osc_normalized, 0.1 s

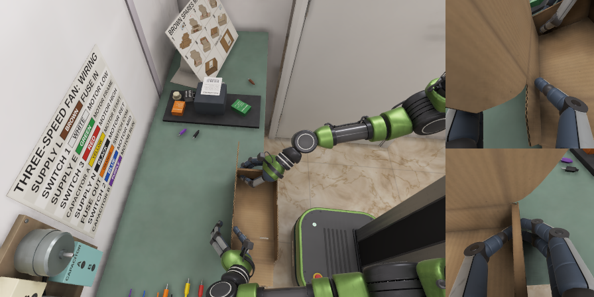R 563 -97 886, 82 -2 -58, 0 -100 3, 3, tips 0 -13 143, 12 8 146, -12 7 146. L 598 109 914, 35 -84 -41, -84 -9 -53, 42, tips 0 33 146, 12 -27 147, -12 -26 147. Base. Camera 559 306 1706, 9 -52 -85, -99 -12 -4

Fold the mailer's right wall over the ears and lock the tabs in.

[0.000, 0.000, 0.000, 0.000, 0.000, 0.000, 1.00, 0.000, 0.000, 0.000, 0.000, 0.000, 0.000, 0.000, 0.000, 0.000, -0.001, 0.131, 0.020, -0.010, -0.005, 0.009, 0.22, 0.000, 0.020, 0.004, 0.000, 0.000, 0.000, 0.000, 0.000, 0.000, 0.000, 0.000, 0.000]
